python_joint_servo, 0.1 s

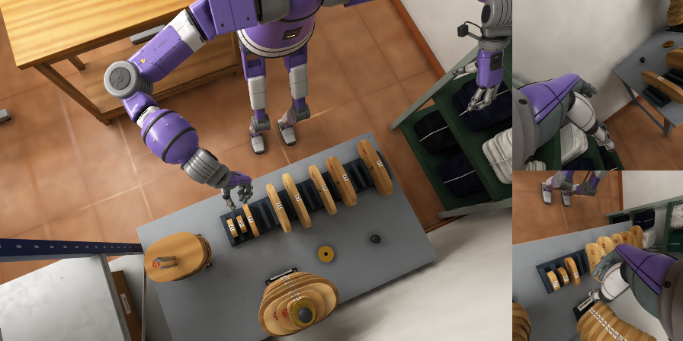R joints 65 72 -51 108 -91 61 74, 485 -300 224, 67 -10 -74, -38 80 -45, 26, tips 15 26 124, 23 67 125, 6 67 125, -10 40 66. L joints 91 109 -74 125 82 -50 21, 366 428 323, 0 0 -100, -100 0 0, 96, tips 15 12 123, 21 -106 124, 4 -106 125, -13 -107 122. Torso joints 477. Base. Camera 630 -283 1187, -23 6 -97, 28 96 0
right.servo_j([1.130, 1.255, -0.894, 1.882, -1.593, 1.065, 1.293])
right.gripper.move(0.026)
right.move_thumb(0.015, 0.026, 0.124)
right.move_index(0.023, 0.067, 0.125)
right.move_middle(0.006, 0.067, 0.125)
right.move_ring(-0.010, 0.040, 0.066)
left.servo_j([1.596, 1.910, -1.285, 2.183, 1.423, -0.877, 0.374])
left.gripper.move(0.096)
left.move_thumb(0.015, 0.012, 0.123)
left.move_index(0.021, -0.106, 0.124)
left.move_middle(0.004, -0.106, 0.125)
left.move_ring(-0.013, -0.107, 0.122)
torso.move(0.477)
base.move(0.000, 0.000, 0.000)

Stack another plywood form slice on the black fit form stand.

right.servo_j([1.207, 1.161, -0.942, 1.824, -1.559, 1.121, 1.445])
left.servo_j([1.596, 1.910, -1.285, 2.183, 1.424, -0.876, 0.373])
